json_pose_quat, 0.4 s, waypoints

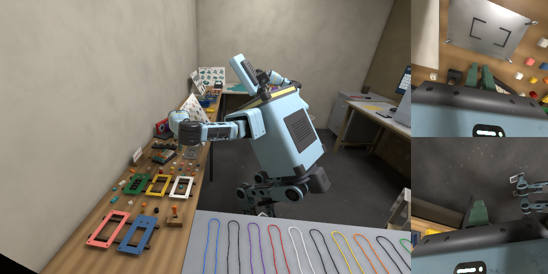R 461 -413 192, -1 0 -100, -98 22 1, 0. L 426 444 40, 0 1 -100, -70 72 0, 12. Base. Camera -435 1009 645, 66 -60 -46, -68 -74 -1
{"right": {"position": [0.461, -0.413, 0.192], "rotation": [0.005, 0.625, -0.781, -0.001], "gripper": 0.000}, "left": {"position": [0.426, 0.444, 0.040], "rotation": [0.002, -0.376, 0.927, 0.004], "gripper": 0.012}, "base": [0.000, 0.000, 0.000]}

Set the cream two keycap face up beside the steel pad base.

{"left": {"position": [0.425, 0.464, 0.060], "rotation": [0.030, -0.618, 0.785, 0.031], "gripper": 0.028}}
